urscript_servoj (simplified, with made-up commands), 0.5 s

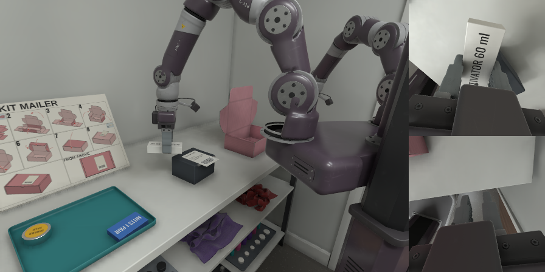R joints 11 29 33 78 9 35 -51, 514 -257 123, 11 7 -99, 54 -84 0, 20. L joints 50 19 27 105 -1 28 28, 288 462 138, 0 1 -100, 97 -22 0, 41. Torso joints 705. Base. Camera -399 552 423, 90 -28 -34, -29 -96 4
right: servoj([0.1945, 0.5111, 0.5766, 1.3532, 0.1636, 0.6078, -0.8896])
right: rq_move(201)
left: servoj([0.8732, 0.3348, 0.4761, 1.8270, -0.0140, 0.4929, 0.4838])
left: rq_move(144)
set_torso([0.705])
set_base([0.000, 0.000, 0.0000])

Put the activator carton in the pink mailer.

right: servoj([0.1947, 0.5105, 0.5768, 1.3537, 0.1646, 0.6076, -0.8907])
left: servoj([0.4502, 0.1741, 0.4936, 1.9848, -0.0010, 0.4884, 0.6157])
left: rq_move(170)
set_base([0.000, 0.000, -0.0004])
